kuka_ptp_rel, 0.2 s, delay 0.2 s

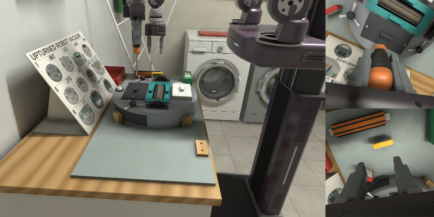R joints 4 24 38 85 0 33 -93, 459 -214 172, 0 0 -100, -100 2 0, 46. L joints -17 31 19 76 1 54 32, 510 51 270, 0 -1 -100, -26 96 -1, 30. Torso joints 792. Base. Camera 386 914 436, 2 -89 -46, -100 -4 3

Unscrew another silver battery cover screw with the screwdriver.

L: PTP_REL {A1 1.54, A2 -0.85, A3 0.40, A4 0.87, A5 -0.09, A6 -0.45, A7 -24.93}
L: GRIP(20.5)
